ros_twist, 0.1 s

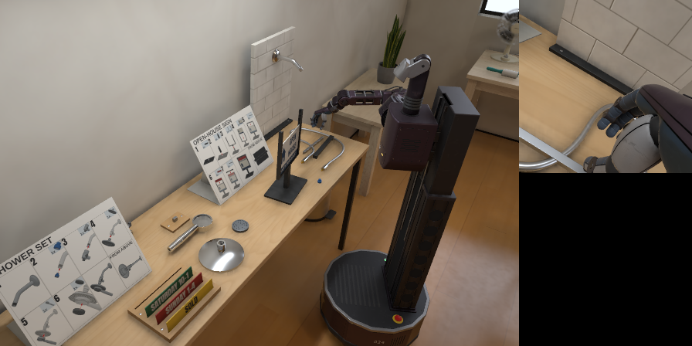R 350 -462 114, 12 20 -97, 86 -52 0, 31, tips 12 18 105, 18 61 105, 4 61 105, -11 62 102, -23 63 92. Base. Camera 491 1464 1161, 6 -81 -58, -100 -9 3

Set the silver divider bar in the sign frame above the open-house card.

twist: {linear: {x: 0.001, y: -0.011, z: -0.191}, angular: {x: 0.00, y: 0.00, z: 0.00}}
gripper: {position: 0.031}
thumb: {thumb_x: 0.000, thumb_y: 0.000, thumb_z: 0.000}
index: {index_x: 0.000, index_y: 0.000, index_z: 0.000}
middle: {middle_x: 0.000, middle_y: 0.000, middle_z: 0.000}
ring: {ring_x: 0.000, ring_y: 0.000, ring_z: 0.000}
little: {little_x: 0.000, little_y: 0.000, little_z: 0.000}
cmd_vel: {linear: {x: 0.000, y: 0.000}, angular: {z: 0.00}}
